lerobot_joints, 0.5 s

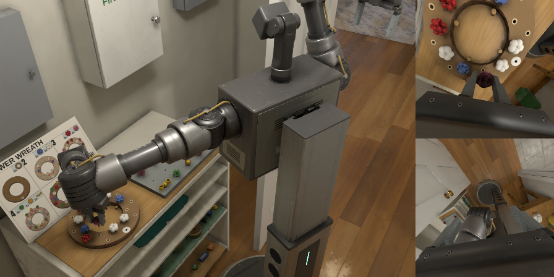R joints 158 -14 33 119 77 93 -161, 29 -372 1486, 2 11 -99, -100 -7 -3, 110. L joints 95 95 -118 110 -69 -7 53, 278 597 939, 0 -1 -100, -77 -64 1, 33. Torso joints 840. Base. Camera -736 764 2031, 67 -42 -62, -55 -83 -3
{"right_j1.pos": 158.1, "right_j2.pos": -13.8, "right_j3.pos": 33.4, "right_j4.pos": 119.4, "right_j5.pos": 77.0, "right_j6.pos": 93.3, "right_j7.pos": -161.0, "right_grip.pos": 100, "left_j1.pos": 95.2, "left_j2.pos": 94.9, "left_j3.pos": -117.5, "left_j4.pos": 109.8, "left_j5.pos": -69.1, "left_j6.pos": -7.5, "left_j7.pos": 53.2, "left_grip.pos": 30, "t1.pos": 840.4, "forward.pos": 0.0, "left.pos": 0.0, "turn_left.pos": 0.0}

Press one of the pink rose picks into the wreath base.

{"right_j1.pos": 158.1, "right_j2.pos": -13.8, "right_j3.pos": 33.3, "right_j4.pos": 119.4, "right_j5.pos": 77.0, "right_j6.pos": 93.3, "right_j7.pos": -161.1, "right_grip.pos": 100, "left_j1.pos": 92.4, "left_j2.pos": 94.4, "left_j3.pos": -120.2, "left_j4.pos": 106.7, "left_j5.pos": -63.3, "left_j6.pos": -7.8, "left_j7.pos": 50.2, "left_grip.pos": 0, "t1.pos": 840.5, "forward.pos": -0.1, "left.pos": 0.0, "turn_left.pos": 0.0}
